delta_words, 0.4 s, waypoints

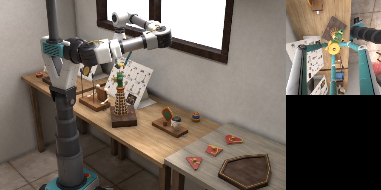R -142 729 2062, -1 100 0, -99 -1 -14, 45, tips 0 -28 199, 25 15 199, -25 15 199. Base. Camera 1104, 0 42 91, 100 0 0

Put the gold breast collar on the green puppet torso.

R right 3 down 6 near 21 tipaway 0 close 15t500516496i479487493m522488493 B500500500
